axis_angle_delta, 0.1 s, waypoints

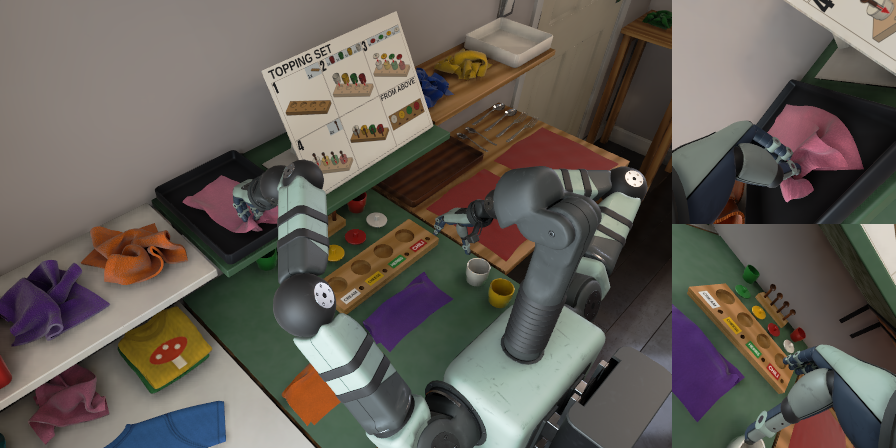R 400 -302 180, 0 0 -100, 100 -1 0, 81, tips 13 -11 103, 18 87 105, 3 90 106, -10 91 103. L 625 117 387, 17 0 -99, -99 2 -17, 0, tips 13 -32 105, 18 -42 106, 3 -43 105, -10 -38 102. Base. Camera -126 573 1165, 54 -49 -69, -68 -73 -1

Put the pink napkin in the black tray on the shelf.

right position: 0.0 0.0 -0.1; rotation: -0.20 -0.33 0.92 0.5; gripper: 8.0; thumb: 0.0 0.0 0.1; index: 0.0 0.1 0.0; middle: 0.0 -0.1 0.0; ring: 0.0 0.0 0.0
left position: -0.4 -0.1 -1.0; rotation: -0.02 1.00 0.00 2.6; gripper: 0.0; thumb: 0.4 -3.7 -2.2; index: -0.2 2.2 -1.2; middle: 0.1 1.0 -0.6; ring: 0.0 0.0 0.0
base: 0.0 0.0 0.0
